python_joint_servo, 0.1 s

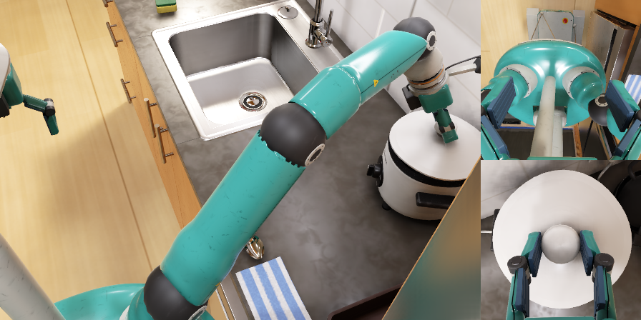R joints 67 16 59 -31 67 -133, 159 -787 215, -22 -46 -86, -94 35 5, 42. L joints -57 22 69 -11 106 55, 302 -38 344, 0 0 -100, 0 -100 0, 96. Torso joints 542. Camera -293 -171 906, 59 -24 -77, -38 -93 0
right.servo_j([1.177, 0.275, 1.021, -0.545, 1.173, -2.326])
right.gripper.move(0.042)
left.servo_j([-0.992, 0.377, 1.207, -0.194, 1.847, 0.967])
left.gripper.move(0.096)
torso.move(0.542)

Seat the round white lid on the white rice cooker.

right.servo_j([1.170, 0.276, 1.051, -0.571, 1.155, -2.303])
right.gripper.move(0.029)
left.servo_j([-0.992, 0.373, 1.212, -0.194, 1.845, 0.967])
